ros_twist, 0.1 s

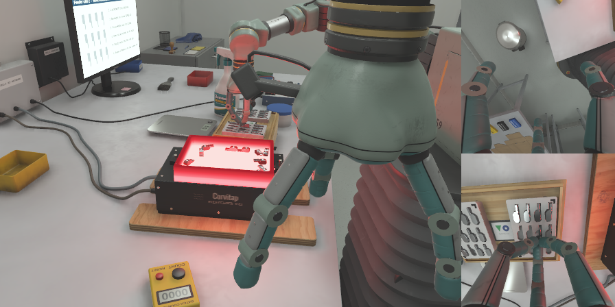R 485 -398 124, -2 -3 -100, 67 74 -4, 1, tips 0 -8 146, 7 6 146, -8 4 146. L 399 389 327, 0 0 -100, 0 -100 0, 142, tips 0 82 147, 71 -41 147, -71 -41 147. Base. Camera 477 626 517, 4 -89 -45, -100 -5 2

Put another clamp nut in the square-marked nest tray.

right_twist: {linear: {x: 0.001, y: -0.002, z: -0.023}, angular: {x: 0.00, y: 0.01, z: 0.08}}
right_gripper: {position: 0.000}
right_thumb: {thumb_x: 0.000, thumb_y: 0.000, thumb_z: 0.000}
right_index: {index_x: 0.000, index_y: 0.000, index_z: 0.000}
right_middle: {middle_x: 0.000, middle_y: 0.000, middle_z: 0.000}
left_twist: {linear: {x: 0.000, y: 0.000, z: 0.000}, angular: {x: 0.00, y: 0.00, z: 0.00}}
left_gripper: {position: 0.142}
left_thumb: {thumb_x: 0.000, thumb_y: 0.000, thumb_z: 0.000}
left_index: {index_x: 0.000, index_y: 0.000, index_z: 0.000}
left_middle: {middle_x: 0.000, middle_y: 0.000, middle_z: 0.000}
cmd_vel: {linear: {x: 0.000, y: 0.000}, angular: {z: 0.00}}
